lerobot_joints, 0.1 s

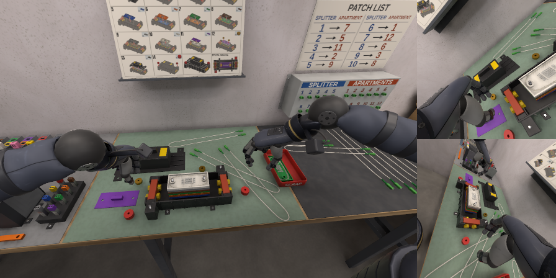R joints 89 91 -81 128 101 -59 -9, 407 -299 140, 0 0 -100, 70 71 1, 38, tips 15 21 124, 24 74 125, 6 74 125, -10 40 66, -22 39 60. L joints 90 36 -86 117 57 -80 67, 516 68 119, 0 3 -100, -96 26 1, 26, tips 15 -27 124, 24 -67 126, 6 -67 126, -10 -40 66, -21 -39 60. Torso joints 645. Base. Head -20 39. Camera 131 -29 519, 73 -27 -62, -35 -94 0
{"right_j1.pos": 88.9, "right_j2.pos": 90.7, "right_j3.pos": -81.0, "right_j4.pos": 127.6, "right_j5.pos": 100.6, "right_j6.pos": -59.3, "right_j7.pos": -9.4, "right_grip.pos": 40, "right_thumb_x.pos": 15.1, "right_thumb_y.pos": 20.6, "right_thumb_z.pos": 124.2, "right_index_x.pos": 23.8, "right_index_y.pos": 73.6, "right_index_z.pos": 125.4, "right_middle_x.pos": 6.4, "right_middle_y.pos": 73.7, "right_middle_z.pos": 125.0, "right_ring_x.pos": -9.8, "right_ring_y.pos": 40.2, "right_ring_z.pos": 66.1, "right_little_x.pos": -21.6, "right_little_y.pos": 39.1, "right_little_z.pos": 59.5, "left_j1.pos": 89.7, "left_j2.pos": 36.5, "left_j3.pos": -86.0, "left_j4.pos": 116.8, "left_j5.pos": 57.4, "left_j6.pos": -79.5, "left_j7.pos": 66.7, "left_grip.pos": 27, "left_thumb_x.pos": 15.0, "left_thumb_y.pos": -26.6, "left_thumb_z.pos": 124.0, "left_index_x.pos": 23.6, "left_index_y.pos": -67.1, "left_index_z.pos": 126.0, "left_middle_x.pos": 6.0, "left_middle_y.pos": -67.3, "left_middle_z.pos": 125.7, "left_ring_x.pos": -9.8, "left_ring_y.pos": -40.1, "left_ring_z.pos": 65.9, "left_little_x.pos": -21.3, "left_little_y.pos": -38.9, "left_little_z.pos": 59.7, "t1.pos": 645.5, "forward.pos": 0.0, "left.pos": 0.0, "turn_left.pos": 0.0, "pan.pos": -20.4, "tilt.pos": 38.7}

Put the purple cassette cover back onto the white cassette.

{"right_j1.pos": 88.9, "right_j2.pos": 90.7, "right_j3.pos": -81.0, "right_j4.pos": 127.5, "right_j5.pos": 100.6, "right_j6.pos": -59.3, "right_j7.pos": -9.4, "right_grip.pos": 39, "right_thumb_x.pos": 15.2, "right_thumb_y.pos": 20.5, "right_thumb_z.pos": 124.2, "right_index_x.pos": 23.0, "right_index_y.pos": 73.1, "right_index_z.pos": 125.6, "right_middle_x.pos": 5.7, "right_middle_y.pos": 73.4, "right_middle_z.pos": 125.2, "right_ring_x.pos": -9.9, "right_ring_y.pos": 40.2, "right_ring_z.pos": 66.9, "right_little_x.pos": -21.4, "right_little_y.pos": 39.2, "right_little_z.pos": 59.5, "left_j1.pos": 87.9, "left_j2.pos": 46.0, "left_j3.pos": -87.1, "left_j4.pos": 117.1, "left_j5.pos": 57.5, "left_j6.pos": -72.2, "left_j7.pos": 60.2, "left_grip.pos": 27, "left_thumb_x.pos": 15.1, "left_thumb_y.pos": -26.1, "left_thumb_z.pos": 124.0, "left_index_x.pos": 23.6, "left_index_y.pos": -67.1, "left_index_z.pos": 125.0, "left_middle_x.pos": 5.9, "left_middle_y.pos": -67.1, "left_middle_z.pos": 125.7, "left_ring_x.pos": -9.8, "left_ring_y.pos": -39.9, "left_ring_z.pos": 65.9, "left_little_x.pos": -21.1, "left_little_y.pos": -39.0, "left_little_z.pos": 59.9, "t1.pos": 645.2, "forward.pos": -0.1, "left.pos": 0.0, "turn_left.pos": 0.0, "pan.pos": -20.4, "tilt.pos": 38.7}
